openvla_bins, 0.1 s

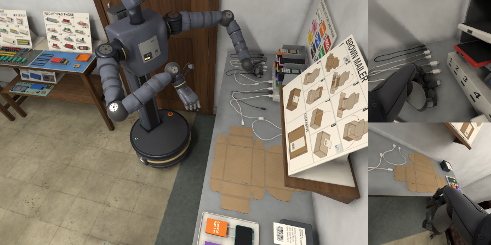R 41 -72 1137, 6 63 77, 68 54 -50, 12, tips 17 28 106, 17 66 108, 6 44 74, -10 40 66, -22 39 60. L 530 -334 1559, 56 57 60, -15 78 -61, 13, tips 17 -27 107, 17 -67 108, 6 -43 74, -10 -40 66, -21 -39 59. Base. Camera 1804, -6 -63 -77

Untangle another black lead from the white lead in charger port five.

128 128 128 128 128 128 33 128 128 128 128 128 128 128 128 128 128 128 128 128 128 128 128 128 128 128 128 128 35 128 128 128 128 128 128 128 128 128 128 128 128 128 128 128 128 128 128
